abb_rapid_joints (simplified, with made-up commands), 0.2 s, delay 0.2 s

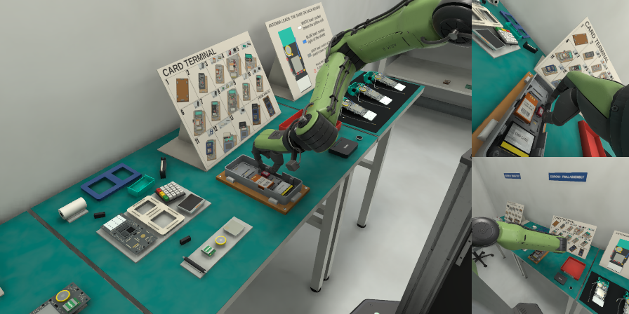R joints -37 55 125 -105 103, 218 -479 874, -21 -24 -95, 21 -96 20, 13, tips 15 27 124, 15 67 125, 7 44 69, -10 41 63. Torso joints 758. Base. Camera 787 66 1443, -53 -63 -57, -76 65 0
MoveAbsJ [-37.3,55.4,125.3,-104.6,102.9], v10, fine, tool0;
g_MoveTo 13.2;
Set_thumb [15.5,27.3,124.3];
Set_index [14.7,66.9,125.4];
Set_middle [6.8,44.1,69.2];
Set_ring [-10.2,40.7,63.5];
Set_torso [757.8];
Set_base [0.0,0.0,0.0];

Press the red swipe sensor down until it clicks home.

MoveAbsJ [-37.3,55.4,124.8,-104.2,102.9], v10, fine, tool0;
g_MoveTo 4.9;
Set_thumb [15.5,33.3,123.3];
Set_index [15.8,59.5,124.5];
Set_middle [6.2,43.1,72.8];
Set_ring [-10.2,40.2,64.3];
